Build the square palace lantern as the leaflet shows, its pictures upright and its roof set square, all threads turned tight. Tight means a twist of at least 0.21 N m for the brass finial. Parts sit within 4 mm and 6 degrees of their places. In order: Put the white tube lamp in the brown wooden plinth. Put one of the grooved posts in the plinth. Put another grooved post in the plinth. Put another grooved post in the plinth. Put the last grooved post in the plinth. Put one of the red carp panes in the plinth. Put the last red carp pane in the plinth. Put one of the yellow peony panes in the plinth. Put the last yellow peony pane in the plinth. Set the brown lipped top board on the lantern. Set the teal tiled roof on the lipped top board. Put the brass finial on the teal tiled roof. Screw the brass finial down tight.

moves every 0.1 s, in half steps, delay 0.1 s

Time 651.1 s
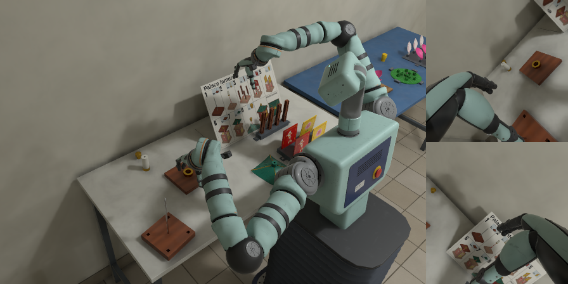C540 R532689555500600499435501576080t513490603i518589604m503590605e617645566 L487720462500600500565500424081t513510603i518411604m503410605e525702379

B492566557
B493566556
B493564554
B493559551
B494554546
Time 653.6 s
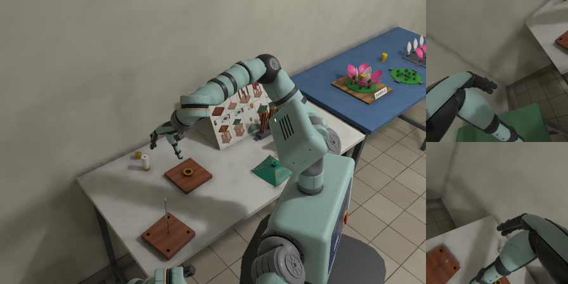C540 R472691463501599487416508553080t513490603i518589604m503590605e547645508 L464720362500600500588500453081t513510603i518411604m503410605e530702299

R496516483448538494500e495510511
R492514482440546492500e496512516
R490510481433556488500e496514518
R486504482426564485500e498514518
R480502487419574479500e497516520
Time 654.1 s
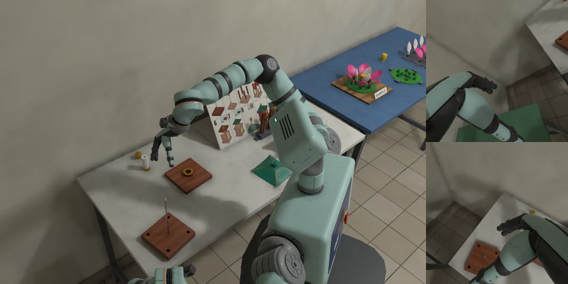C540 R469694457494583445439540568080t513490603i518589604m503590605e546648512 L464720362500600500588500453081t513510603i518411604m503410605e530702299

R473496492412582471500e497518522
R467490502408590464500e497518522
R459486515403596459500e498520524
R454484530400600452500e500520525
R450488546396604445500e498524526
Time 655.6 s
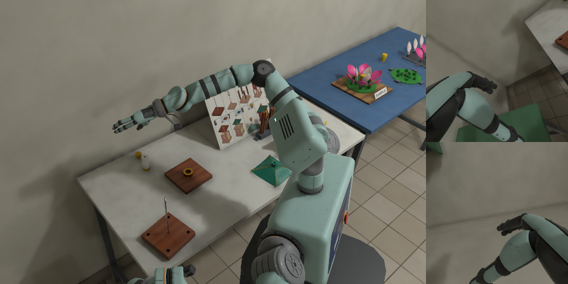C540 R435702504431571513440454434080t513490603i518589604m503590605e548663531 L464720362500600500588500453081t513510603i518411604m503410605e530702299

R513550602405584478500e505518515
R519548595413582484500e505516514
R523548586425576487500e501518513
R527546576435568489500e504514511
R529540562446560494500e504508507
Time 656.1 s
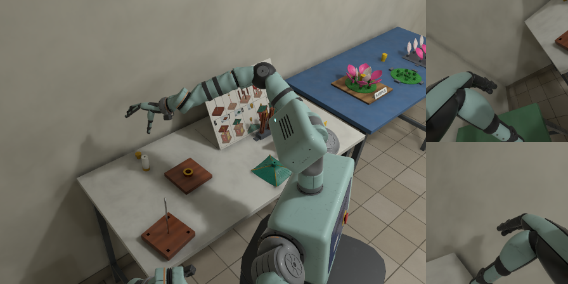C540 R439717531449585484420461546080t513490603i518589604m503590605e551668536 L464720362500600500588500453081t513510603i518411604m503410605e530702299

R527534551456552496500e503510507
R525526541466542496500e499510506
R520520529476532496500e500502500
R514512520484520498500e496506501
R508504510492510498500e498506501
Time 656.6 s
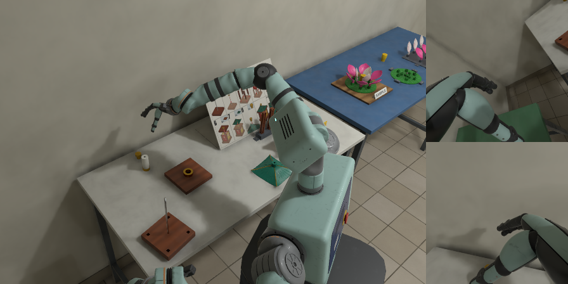C540 R445727545442578474454495589080t513490603i518589604m503590605e552670538 L464720362500600500588500453081t513510603i518411604m503410605e530702299

Re497500497
hold
hold
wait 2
R504496499
R506494499
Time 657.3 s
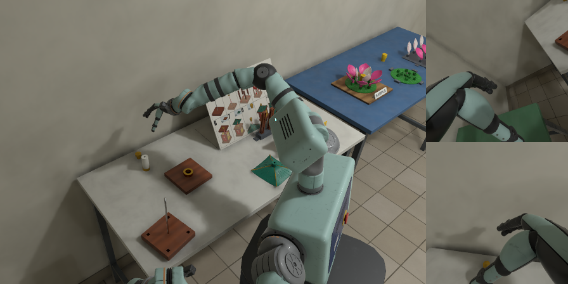C540 R446728547441577474460500592080t513490603i518589604m503590605e552670538 L464720362500600500588500453081t513510603i518411604m503410605e530702299

hold
hold
hold
Le491510502
Le481532504
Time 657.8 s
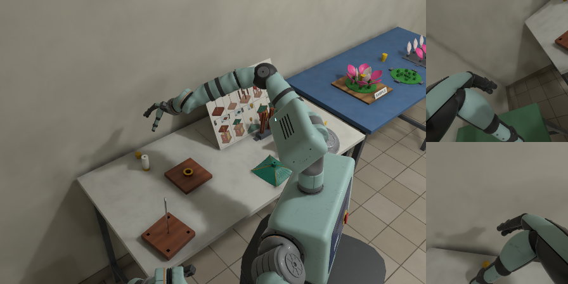C540 R447728547441577474460500592080t513490603i518589604m503590605e552670538 L464720362500600500588500453081t513510603i518411604m503410605e530702299

Le472548506
Le470546507
Le469548511
Le466550515
R504498501t500502501i500498501m500497500 L501496504500502500500t500498501i500502501m500503500e465544517
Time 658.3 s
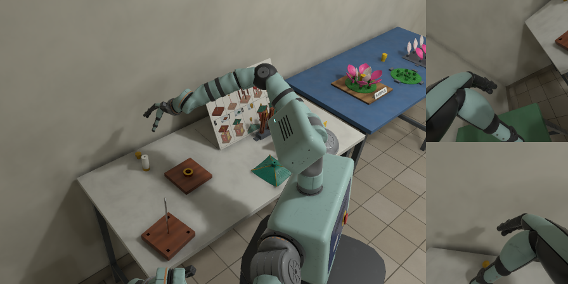C540 R447728547441577474460500592080t513490603i518589604m503590605e552670538 L464720362500600500588500453081t513510603i518411604m503410605e524714301

R510518502t500508501i500492501m500492500 L495502513500510502500t500492501i500508501m500508500e467532517
R515544506t500511501i500489501m500488500 L487508528501520504500t500489501i500511501m500512500
R521576509t500512500i500488500m500488500 L477516546504532507500t500488500i500512500m500512500
R522604511t500502500i500501500m500499500 L467522560506544508500t500488500i500511500m500512500
R507616504500500502500t500506500i500497500m500498500e491590522 L464524568508550508500t500488500i500511500m500512500
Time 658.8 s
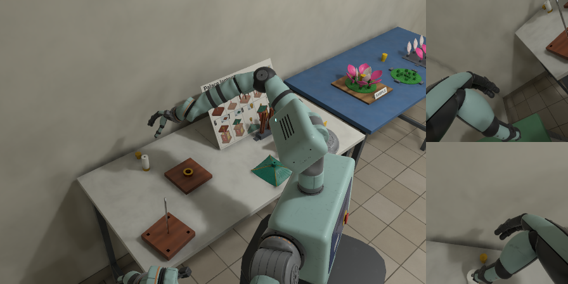C540 R450741548441577474460500592062t513502604i518576605m503577605e552675541 L460723370497600503578504437062t513498604i518424605m503423605e515723306

R491610496i500496500m500496500e479602511 L462524567510550509500t500496500i500502500m500502500e444546545
R485584492i500497500m500495500e477586501 L462526565510550509500t500492500i500505500m500502500e443548550
R486554491i500497500m500496500 L462526565512550509500t500497500m500504500e444544555
R493526494t500504500m500499500 L462524565513550507500i500503500m500502500e445540561
Rt499500500i500499500m500499500 L462524567513550505500i500502500m500502500e443534567
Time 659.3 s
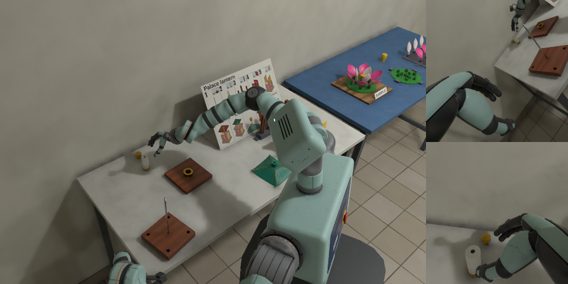C540 R447765547441577474460500592055t513506605i518574606m504574605e548696543 L448731389494599514539515409043t513487605i518433606m504432605e500734318

Rt500502500m500499500 L462524567513550505500t500498500i500502500e442530573
Rt500499500i500499500 L462526567514550503500t500494499i500505499m500502499e443526577
Rt500499500 L460526567512548503500t499500500i500500499m500502500e444516583
L458526566512548501500t500501500i500499500e444508590
L460524567512550501500e444502600
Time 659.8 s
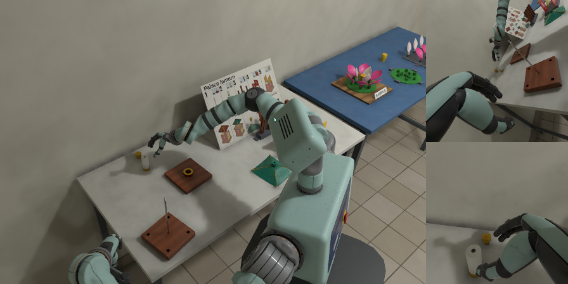C540 R447765547441576474460500592053t513507605i518573606m504573605e548697543 L437739408503597526493526404038t513485604i518436605m504434605e485740338

L462524565512546501500
L471518553510536500500t500501500
L484510535506526499500
L494504517
hold
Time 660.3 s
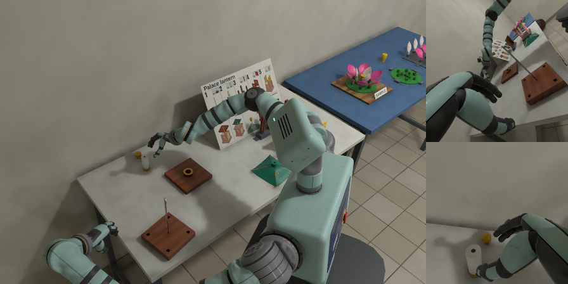C540 R447765547441576474460500592053t513507605i518573606m504573605e548697543 L429744422514594531461534414040t513487604i518435605m504434605e473737359

hold
L502496499500500500500
hold
hold
hold
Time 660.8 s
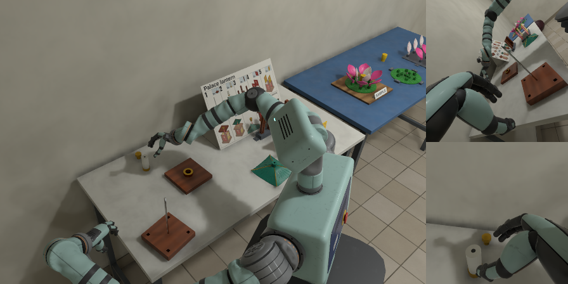C540 R447765547441576474460500592053t513507605i518573606m504573605e548697543 L429744422514594531461534414040t513487604i518435605m504434605e472737360

hold
hold
L504494499
hold
L502496499
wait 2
R497508497t500504500i500496500m500495500
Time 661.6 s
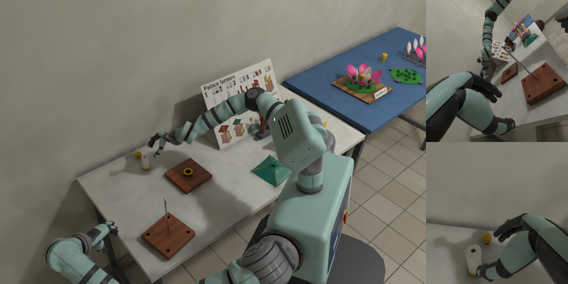C540 R447765547441576474460500592053t513507605i518573606m504573605e548697543 L429744422514594531461534414040t513487604i518435605m504434605e472737360

R489518493
R484524490t500504500i500496500m500495500
R481524492t500501500i500500499m500499500e479536483
R483524492502500500500t500505500i500497500m500498500e481542483
R484524490t500501500i500498500e480538481
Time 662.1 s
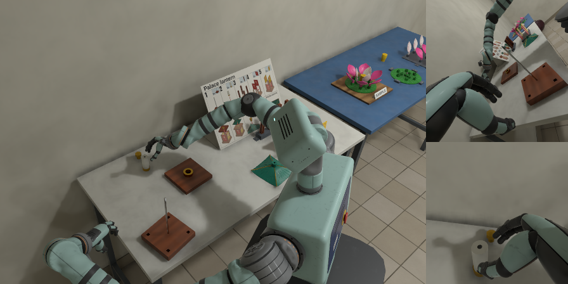C540 R443771546441577474460500592045t513510605i518568605m504568605e544703540 L429744422514594531461534414040t513487604i518435605m504434605e472737360

R486522491t500502500
R488518491
R493506494500500500500
hold
hold
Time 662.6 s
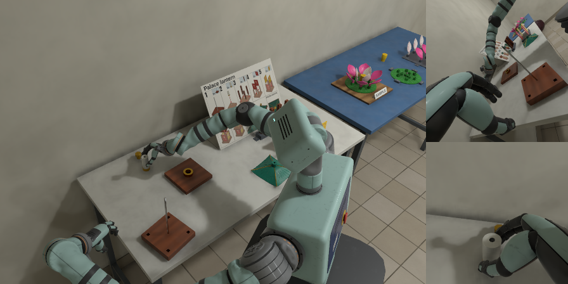C540 R439776544441577474460500592041t513512605i518567605m504566605e540709536 L429744422514594531461534414040t513487604i518435605m504434605e472737360

hold
Rt501508500i501497501m499497501
Rt500508500i502495500m499495499
Rt500508500i502495500m499495499
Rt500508500i501494500m500494499
Rt501508500i500495500
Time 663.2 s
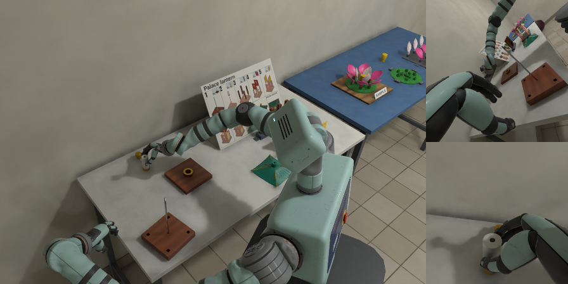C540 R439776544441577475460500592030t513519605i519562606m503562605e540709536 L429744422514594531461534414040t513487604i518435605m504434605e472737360

Rt501508499i499495499m500496499
Rt501509499i499494499m501495499
Rt500509499
Rt499510498i499494499
hold
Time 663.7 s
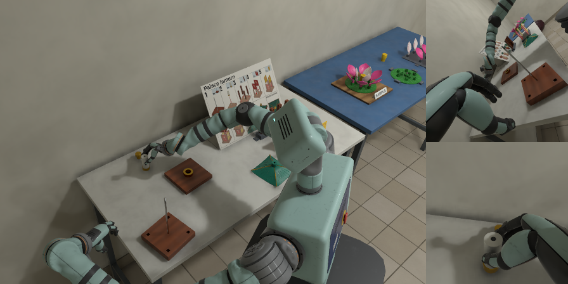C540 R439776544441577475460500592021t514525605i519558606m503558605e540709536 L429744422514594531461534414040t513487604i518435605m504434605e472737360

hold
R504482501
R504462501
R502440499
R504426499
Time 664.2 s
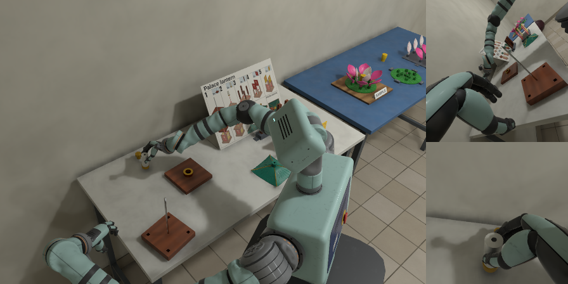C540 R438773544441577475460500592020t512525605i519558606m503559605e541706537 L429744422514594531461534414040t513487604i518435605m504434605e472737360

R504434499e503460503
R504454501e499470498
R502474500
hold
hold
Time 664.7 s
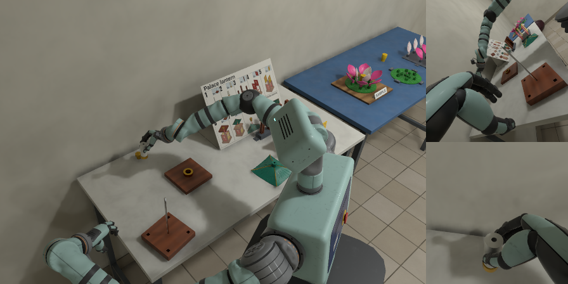C540 R439759544441577475460500592020t512525605i519558606m503559605e542697539 L429744422514594531461534414040t513487604i518435605m504434605e472737360

hold
R511486480500496500500
R520472457500492500500
R529458431500486498500
R536444408500482498500
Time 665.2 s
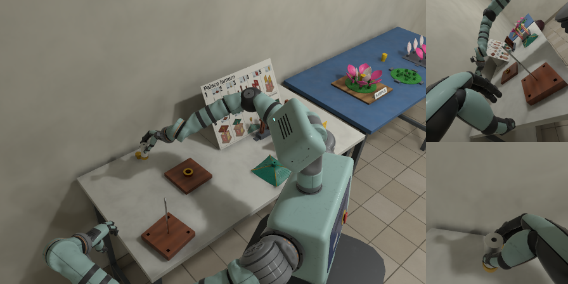C540 R440756539442577473457500590020t512525605i519558606m503559605e544695540 L429744422514594531461534414040t513487604i518435605m504434605e472737360

R541440397500480498500e514450501
R539438394499478498500e510446494
R539438394499476498500e508450492
R542438393499476498500
R542438393501478496500
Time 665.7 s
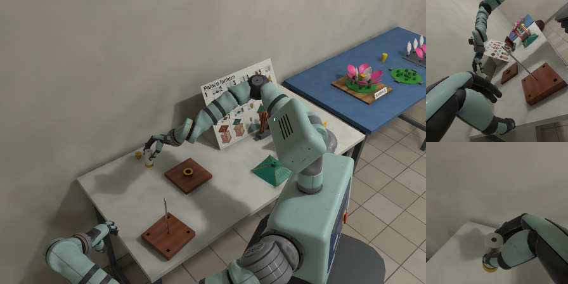C540 R450741512449578463441500581020t512525605i519558606m503559605e549681540 L429744422514594531461534414040t513487604i518435605m504434605e472737360

R540436392501478496500
R540436390499476498500
R542438393499476498500e493452468
R542438393500478498500
R540440392500478498500
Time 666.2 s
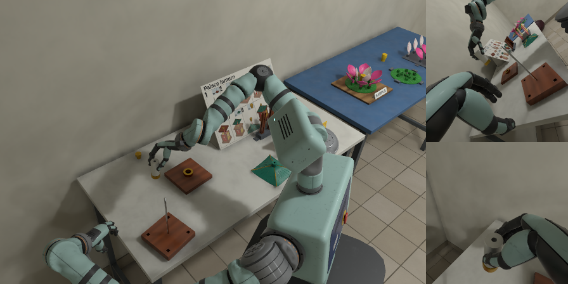C540 R459726485458579454427501568020t512525605i519558606m503559605e549668534 L429744422514594531461534414040t513487604i518435605m504434605e472737360

R540452392500476498500
R537468402500478498500
R526502440500486498500
R511530480
R504524499
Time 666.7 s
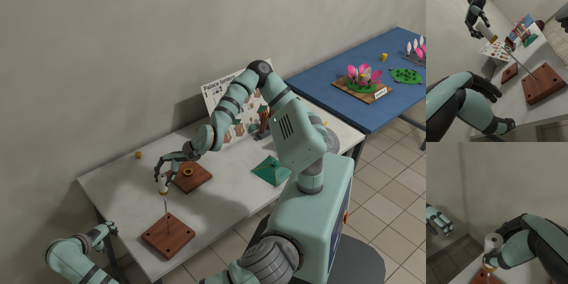C540 R469716456470580448415502552020t512525605i519558606m503559605e544660525 L429744421514594531461534414040t513487604i518435605m504434605e472737360

R503508503
hold
hold
R504502501e499500498
R503508503
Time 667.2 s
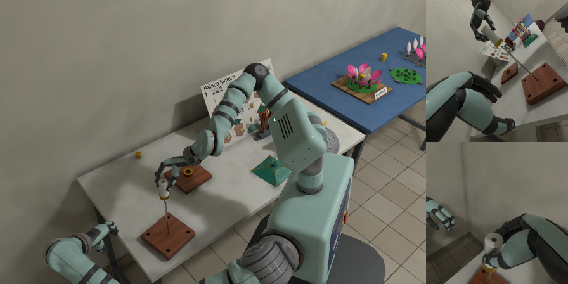C540 R469720456470580448415502552020t512525605i519558606m503559605e543662525 L429744422514594531461534414040t513487604i518435605m504434605e472737360

R503506503
hold
hold
hold
R504504501
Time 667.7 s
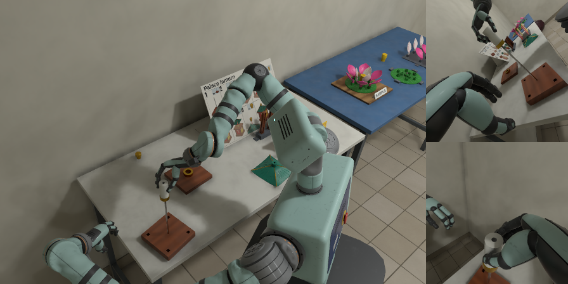C540 R469721456470580448415502552020t512525605i519558606m503559605e543663525 L429744422514594531461534414040t513487604i518435605m504434605e472737360

R503510503
R501508502
hold
hold
hold
R504512501
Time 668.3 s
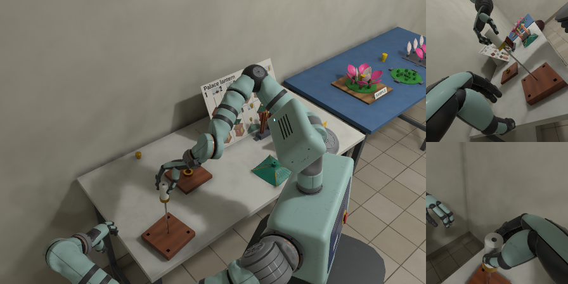C540 R469723456470580448415502552020t512525605i519558606m503559605e542664525 L429744422514594531461534414040t513487604i518435605m504434605e472737360

R504530501
R504546501
R504558501
R504566501
R504570501
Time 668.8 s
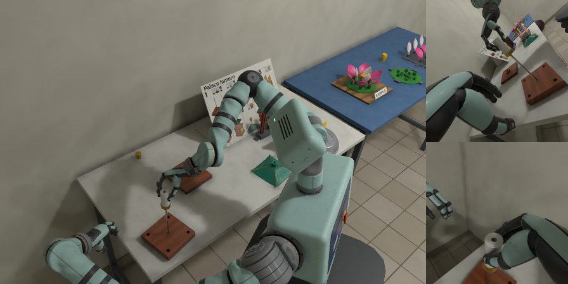C540 R469734456470580448415502552020t512525605i519558606m503559605e538671526 L429744422514594531461534414040t513487604i518435605m504434605e472737360

R502570500e480586514
R502570500e487606522
R504570501e494610519
R504570501e501608515
R502568500e508606508
